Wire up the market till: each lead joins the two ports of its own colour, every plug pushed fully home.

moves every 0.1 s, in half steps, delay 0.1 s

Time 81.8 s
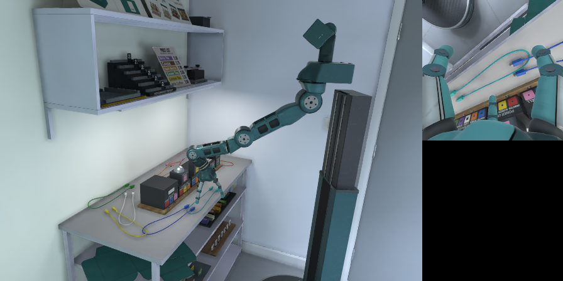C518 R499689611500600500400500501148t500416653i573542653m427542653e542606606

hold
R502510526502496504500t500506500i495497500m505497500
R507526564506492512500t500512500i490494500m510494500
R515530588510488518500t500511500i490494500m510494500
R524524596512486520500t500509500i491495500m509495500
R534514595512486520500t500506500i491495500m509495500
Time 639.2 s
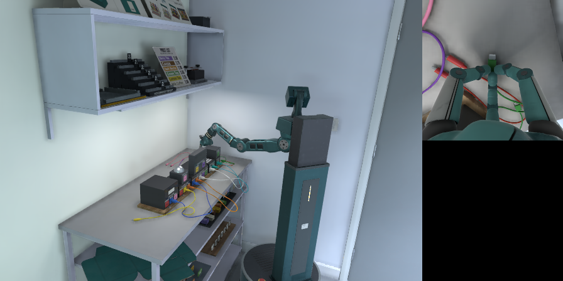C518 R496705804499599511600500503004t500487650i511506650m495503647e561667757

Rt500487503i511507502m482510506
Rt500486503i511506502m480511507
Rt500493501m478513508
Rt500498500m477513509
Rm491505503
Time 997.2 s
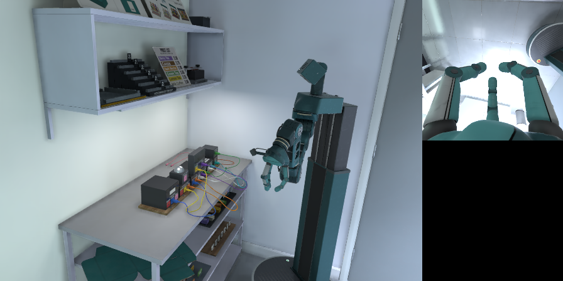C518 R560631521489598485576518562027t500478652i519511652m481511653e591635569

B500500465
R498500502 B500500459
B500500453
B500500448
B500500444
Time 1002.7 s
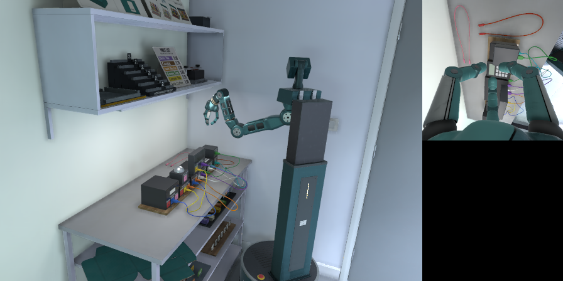C518 R499631770484598510566518427027t500478652i519511652m481511653e550635740

hold
hold
R472526516498498494500
R447550531496496488500
R437560537496496486500
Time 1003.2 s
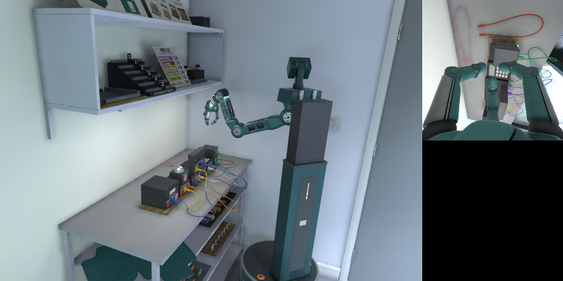C518 R498633771486599509567516427027t500478652i519511652m481511653e550635741

R437562535496496488500
R439566533498496490500
R443566531498496490500
R450564529500496492500
R454560529500496496500
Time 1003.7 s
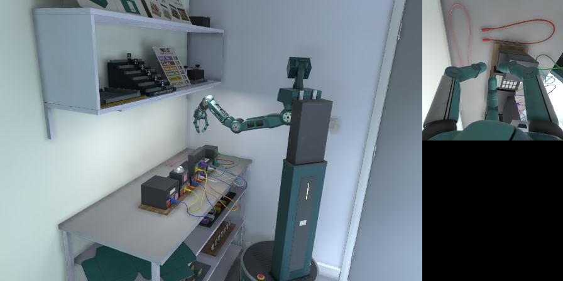C518 R482650781499600505571504429027t500478652i519511652m481511653e547627743

R468544519500496498500
R486518508
hold
hold
R500500500
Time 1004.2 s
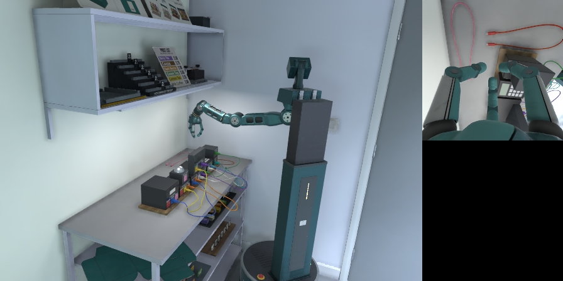C518 R475659785502600505573502431027t500478652i519511652m481511653e546618745

R500504500
R500514500e500514500
R500526500e500526500
R500536500e500536500
R500546500e500542500
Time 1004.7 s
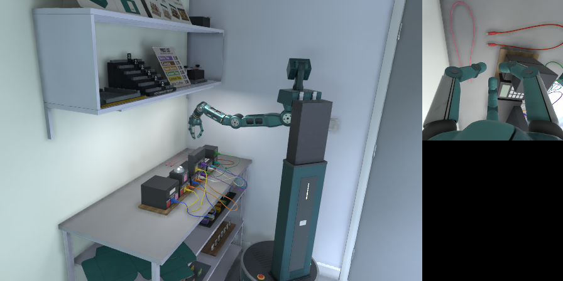C518 R475663785501600505573502431027t500478652i519511652m481511653e546622745

R500546500e500542500
R500544500e500542500
R500540500e500542500
R500542500e500544500
R500542500e500544500
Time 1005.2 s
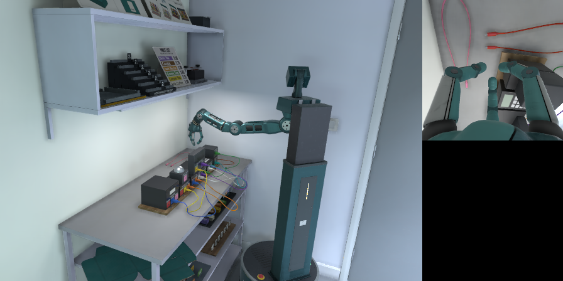C518 R475675785502600505573502431027t500478652i519511652m481511653e546633745

R502546500e500544500
R500536500e500538500
R500536500e500538500
R500538500e500540500
R500544500e500542500
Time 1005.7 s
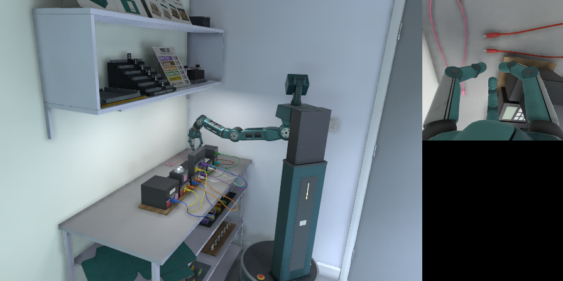C518 R475688785501600505573503431027t500478652i519511652m481511653e546647744

R500542500e500542500
R500540500e500542500
R502534500e500540500
R502526500e500532502
R500514500e500518502
